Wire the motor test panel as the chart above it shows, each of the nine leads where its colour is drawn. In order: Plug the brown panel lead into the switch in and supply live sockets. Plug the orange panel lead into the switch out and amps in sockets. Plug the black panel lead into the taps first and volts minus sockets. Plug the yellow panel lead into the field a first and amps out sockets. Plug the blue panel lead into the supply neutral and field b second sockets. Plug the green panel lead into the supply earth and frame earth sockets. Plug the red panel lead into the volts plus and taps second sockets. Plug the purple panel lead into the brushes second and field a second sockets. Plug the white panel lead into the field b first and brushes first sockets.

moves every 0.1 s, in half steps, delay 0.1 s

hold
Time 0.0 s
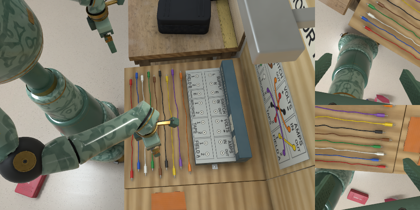C567 R476706304500600499534499406110e419619273 L437686398499600500534501406110e376642433

Le506498509
Le513492525
Le516490532
hold
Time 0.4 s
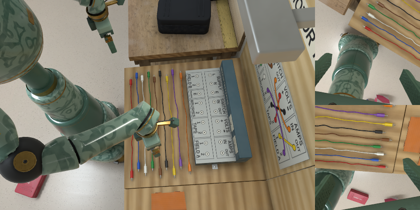C567 R476706303500600499534499406110e419619273 L438686398499600501534501406110e379640437

hold
R498498500
hold
L498498500
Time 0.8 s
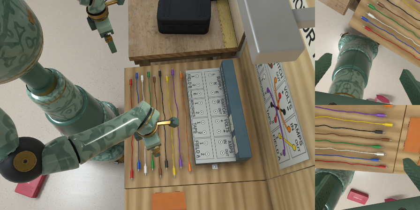C567 R476706303500600499534499406110e419619273 L437686398499600501534501406110e379640438

hold
B500497496
B501490488
B502480477
B502472467
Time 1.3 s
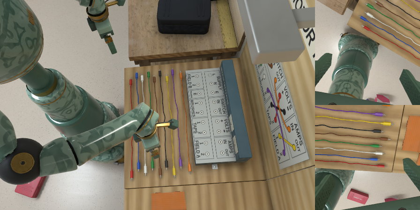C567 R475705299500600499532499405110e417619267 L439686394500600500532500405110e383640433

B503465460
B503461455
B503459453
B502459453
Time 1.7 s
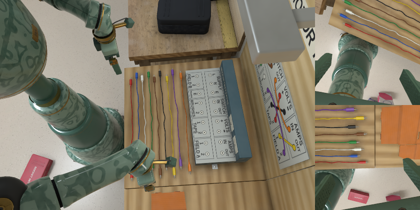C567 R471706268500600499519499402110e408619244 L447686367499600501519501402110e396640413

B502462456
B502467461
B502474469
B502482479
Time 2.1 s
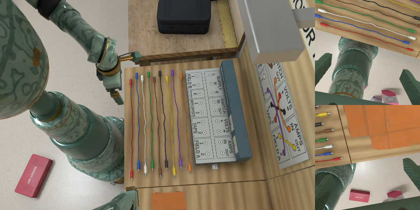C567 R461706239500600499507499400110e397619225 L450686340499600501507501400110e406640394

B501491490
hold
hold
hold
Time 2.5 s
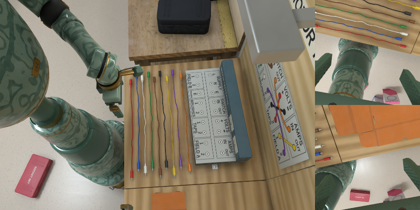C567 R459706234500600499504499400110e395619222 L451686335499600501504501400110e407640391

hold
hold
hold
hold
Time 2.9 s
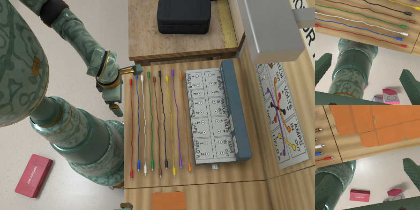C567 R459706234500600499504499400110e395619222 L451686335500600501504501400110e407640391

hold
hold
R501494504498496502500 L501494504502504502500
R502486509497492504500 L502490511504508503500
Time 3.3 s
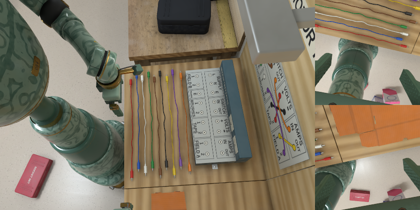C567 R459706234500600499504499400110e395619222 L451686335499600501504501400110e407640391

R505474517495488505500 L506482522505512505500
R505464525493482507500 L508474532507518507500
R508454534490476510500 L508466540508524510500e524486513
R509446538488472512500 L511460547512528512500e545472529
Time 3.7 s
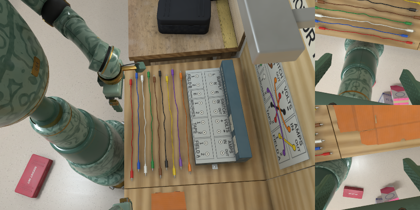C567 R460699238496600494516494401110e399617222 L452681341495600505492505400110e410638393

R512442541488468512500 L514456552514532513500e565456545
R512440543487466514500 L516454554513534515500e577440556
R512438543485468515500 L514454554513532515500e579426556
R512438543485468513500 L514454556513532515500e570420550
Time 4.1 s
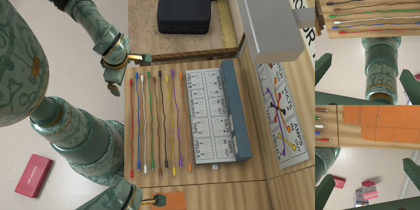C567 R463687247489598482540487409110e407616226 L455672352488598517467512406110e425626404

R512436543487466514500 L514452556513532515500e561416542
R512438541487468516500 L514452556515532517500e552414537
R512438541485468513500 L516452556515534517500e545414529
R514438541485466513500 L516452554513532515500e538416526
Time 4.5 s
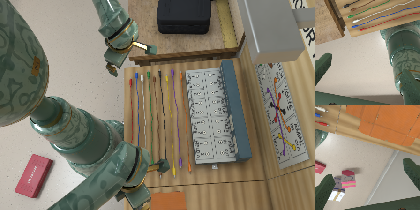C567 R466673256486594468562484424110e418613231 L459661364483594531443516419110e437608412

R514436543485466513500e562456528 L516452554513532515500e530418522
R514436543485468513500e566436527 L516452554513532515500e525422519
R512436541485468513500e565426531 L518450556513532515500e519426516
R512438541487468516500e560422538 L518450554513532515500e516428513
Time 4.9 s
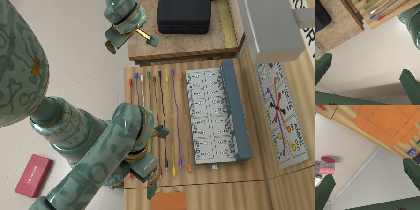C567 R469659266487588454581483444110e431600238 L463651376483588544423516438110e442591417

R514436541487468516500e556420546 L518452554514534513500e510430512
R516436542485468513500e551420551 L516452552514534513500e504432513
R516436544485466513500e544420555 L516452554514532513500e502434513
R514436545487466514500e538420558 L518452554513532515500e502436513
